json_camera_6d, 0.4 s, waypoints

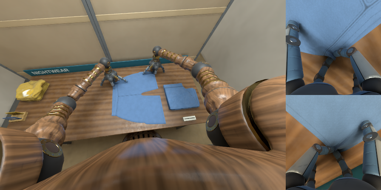R 126 -255 1084, 0 47 88, -16 -87 47, 0, tips 0 -9 175, 120 0 176, 0 11 175, -115 0 177. L -307 -123 1019, 0 50 87, 16 85 -49, 5, tips 0 14 174, 134 0 167, 0 -11 173, -132 0 168. Base. Camera 871, 0 -45 -89
{"right": {"position": [0.126, -0.255, 1.084], "rotation": [-0.987, 0.140, -0.075, -0.159, -0.870, 0.467], "gripper": 0.000, "thumb": [0.000, -0.009, 0.175], "index": [0.120, 0.000, 0.176], "middle": [0.000, 0.011, 0.175], "ring": [-0.115, 0.000, 0.177]}, "left": {"position": [-0.307, -0.123, 1.019], "rotation": [0.988, -0.138, 0.075, 0.157, 0.855, -0.495], "gripper": 0.005, "thumb": [0.000, 0.014, 0.174], "index": [0.134, 0.000, 0.167], "middle": [0.000, -0.011, 0.173], "ring": [-0.132, 0.000, 0.168]}, "base": [0.000, 0.000, 0.000]}

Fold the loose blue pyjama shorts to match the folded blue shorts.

{"right": {"position": [0.126, -0.254, 1.085], "rotation": [-0.987, 0.140, -0.075, -0.159, -0.870, 0.467], "gripper": 0.000, "thumb": [0.000, 0.012, 0.160], "index": [0.119, 0.000, 0.176], "middle": [0.000, -0.020, 0.150], "ring": [-0.116, 0.000, 0.177]}, "left": {"position": [-0.307, -0.123, 1.019], "rotation": [0.988, -0.138, 0.075, 0.157, 0.855, -0.495], "gripper": 0.034, "thumb": [0.000, 0.028, 0.179], "index": [0.146, 0.000, 0.158], "middle": [0.000, -0.026, 0.180], "ring": [-0.146, 0.000, 0.158]}, "base": [0.000, 0.000, 0.000]}
